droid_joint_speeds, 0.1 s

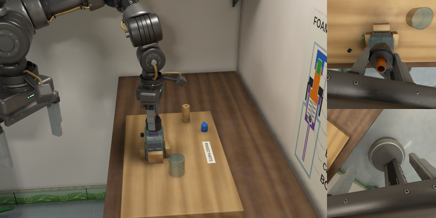R joints 149 25 -122 136 -50 34 -137, 360 -180 343, 0 0 -100, -42 -91 0, 110. L joints 107 31 -118 104 -68 10 157, 522 248 149, 0 0 -100, -8 -100 0, 46. Torso joints 704. Base. Camera 682 -754 738, -11 87 -47, 99 11 -3

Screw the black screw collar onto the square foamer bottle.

[0.00, 0.00, 0.00, 0.00, 0.00, 0.00, 0.00, 0.00, 0.00, 0.00, 0.00, 0.00, 0.00, 0.00, 0.00, 0.65, 0.000, 0.000, 0.000, 0.00]
